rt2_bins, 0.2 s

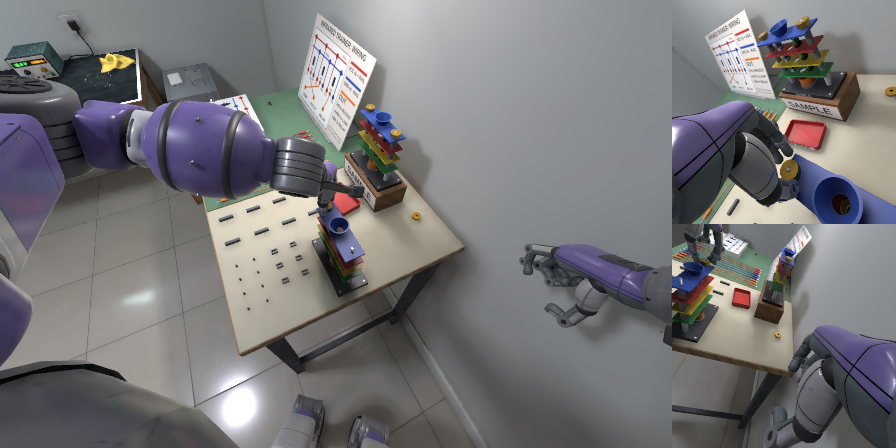R 327 -248 202, -7 16 -98, 91 42 0, 30, tips 16 16 107, 16 78 108, 6 44 74, -10 40 66. L 438 139 169, 0 0 -100, -99 -14 0, 27, tips 14 -26 124, 23 -68 125, 7 -67 125, -10 -40 66. Base. Camera 94 20 605, 56 16 -82, 27 -96 0

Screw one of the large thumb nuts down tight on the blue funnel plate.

0 128 128 128 128 128 128 175 128 128 128 128 128 128 128 128 128 128 128 128 128 128 128 128 128 199 184 128 128 128 128 128 128 128 128 128 128 128 128 128 128 128
